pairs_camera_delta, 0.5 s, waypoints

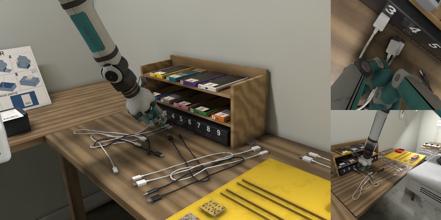R -33 44 1131, 48 68 56, 38 41 -83, 13, tips 0 -7 146, -21 7 90, 14 20 147, 11 1 116, 10 -10 114. Base. Camera 459, -7 -94 -34

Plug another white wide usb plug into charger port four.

position x=+15 y=+18 z=+17 rotation rx=+0.8 ry=-2.7 rz=-1.5 grip=-1 thumb thumb_x=+0 thumb_y=+4 thumb_z=-3 index index_x=+1 index_y=-1 index_z=+4 middle middle_x=+0 middle_y=+1 middle_z=+0 ring ring_x=-2 ring_y=-9 ring_z=-8 little little_x=+4 little_y=+8 little_z=-8 | base forward=+0 left=+0 turn_left=+0.0
